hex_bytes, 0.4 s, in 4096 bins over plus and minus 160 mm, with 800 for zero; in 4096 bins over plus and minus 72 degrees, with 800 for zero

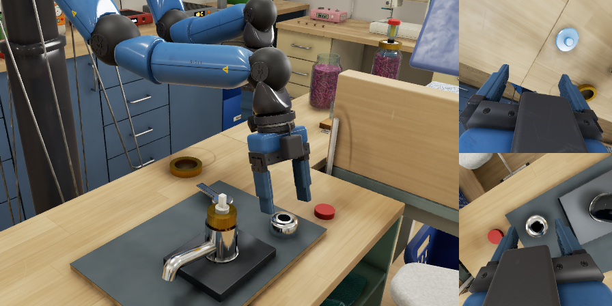R 109 423 668, 17 94 -29, -85 -1 -53, 70. L 73 397 1042, 0 100 0, -38 0 -92, 94. Base. Camera 499, 1 45 89, 100 -3 0

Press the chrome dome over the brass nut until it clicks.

7518089CD89778961AAE7800800800800800800000800800800
